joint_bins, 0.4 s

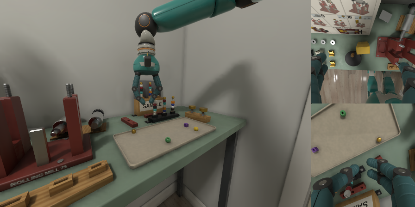R joints 143 77 -114 110 111 -72 -14, 493 -236 890, 0 0 -100, 41 91 0, 13, tips 0 -16 146, 12 14 147, -12 15 146. L joints 151 73 -97 89 -60 101 -43, 509 225 1079, 0 0 -100, 0 -100 0, 126, tips 0 75 145, 12 -74 147, -12 -74 147. Torso joints 366. Base. Head -34 10. Camera 170 -52 944, 81 -55 -18, -56 -83 0

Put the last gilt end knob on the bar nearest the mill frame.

118 115 136 136 120 136 94 28 128 128 128 128 128 128 128 128 128 128 128 128 128 128 128 128 255 128 128 128 128 128 128 128 128 128 128 128 128 128 128 128
